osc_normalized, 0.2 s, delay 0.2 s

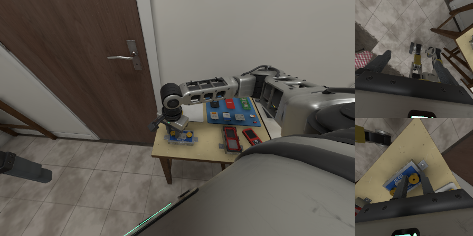R 351 -159 42, 0 0 -100, 88 47 0, 32. L 273 205 252, 0 0 -100, 0 -100 0, 110. Base. Head -30 51. Camera 106 -38 484, 55 -31 -78, -50 -87 0

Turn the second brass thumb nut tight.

[0.000, 0.000, 0.000, 0.000, 0.001, 0.666, 0.43, 0.000, 0.000, 0.000, 0.000, 0.000, 0.000, -1.00, 0.000, 0.000, 0.000, 0.000, 0.000]
